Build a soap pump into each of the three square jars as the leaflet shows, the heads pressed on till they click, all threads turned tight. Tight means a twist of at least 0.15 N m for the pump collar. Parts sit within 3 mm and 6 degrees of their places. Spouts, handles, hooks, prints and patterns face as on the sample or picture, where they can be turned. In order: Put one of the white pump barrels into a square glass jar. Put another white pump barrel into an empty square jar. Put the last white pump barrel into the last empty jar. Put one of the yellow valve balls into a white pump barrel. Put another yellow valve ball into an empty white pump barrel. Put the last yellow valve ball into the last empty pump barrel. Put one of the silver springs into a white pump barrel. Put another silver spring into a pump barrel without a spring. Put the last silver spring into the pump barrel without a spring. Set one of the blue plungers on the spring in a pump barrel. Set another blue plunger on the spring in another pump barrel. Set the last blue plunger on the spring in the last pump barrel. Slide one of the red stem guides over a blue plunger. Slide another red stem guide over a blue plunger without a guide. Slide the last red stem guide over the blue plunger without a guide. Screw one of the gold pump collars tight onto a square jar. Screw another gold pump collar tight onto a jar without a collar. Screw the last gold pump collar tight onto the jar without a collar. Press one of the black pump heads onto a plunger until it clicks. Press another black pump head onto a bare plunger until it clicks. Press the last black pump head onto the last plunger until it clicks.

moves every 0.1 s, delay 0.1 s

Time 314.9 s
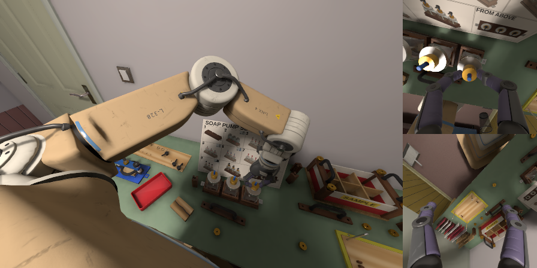C542 R602565232500600500462500593126t500426646i500574647e610490178 L553623314500600501599500488022t500519645i500480645e504527315 E538542

L497500500500555500500e501501498
L498500500500554500500e501501499
L498500500500555500500e501502499
L498500500500554500500
L497500500500546500500
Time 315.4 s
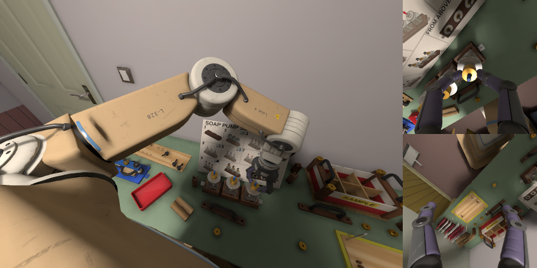C542 R602565232500600500462500593126t500426646i500574647e610491178 L553624314500600500544500410022t500519645i500480645e504527315 E538542

L497500500500536500500t500478490i500535481
L498500500500521500500t500492498i500513496
Lt500501500i500499500
Lt500503500i500497500
hold
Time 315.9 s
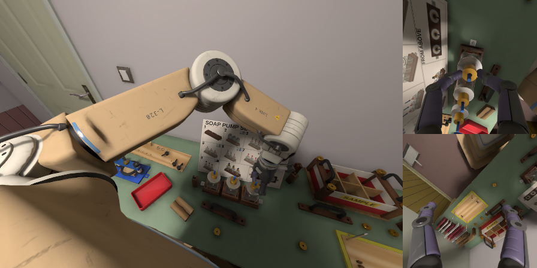C542 R602565232500600500462500593126t500426646i500574647e610490178 L553623314500600500492500400024t500520645i500479646e504524314 E538542

hold
L498499500500497500500
L498498499500486500500
L498498499500472500500
L499499500500457500500
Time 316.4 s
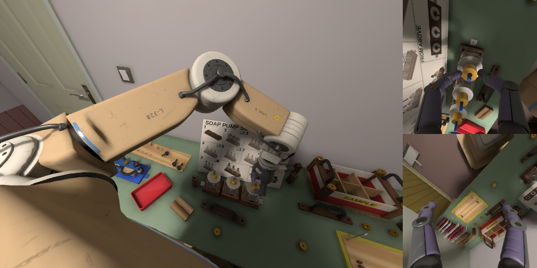C542 R602565232500600500462500593126t500426646i500574647e610490178 L553624314500600500505500400029t500523645i500477646e504525314 E538542

L499499500500447500500
L499499500501443500500
L498499500501442500500
L498499499500443499500
L498498499500442499500
